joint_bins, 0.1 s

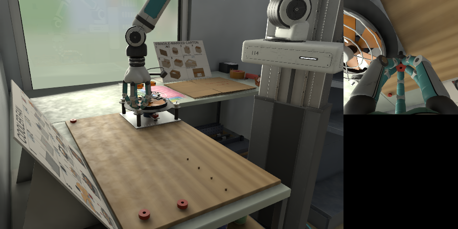R joints 42 45 101 0 34 -37, 460 -357 930, 0 0 -100, 100 -9 0, 19, tips 0 -17 147, 17 -6 146, 10 15 146, -11 15 147, -17 -5 146. Torso joints 809. Base. Camera 1072 445 1243, -66 -67 -33, -71 70 1

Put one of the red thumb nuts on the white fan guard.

128 128 128 128 128 128 23 128 123 131 134 125 131 132 134 131 123 133 132 122 127 131 128 128 128 128
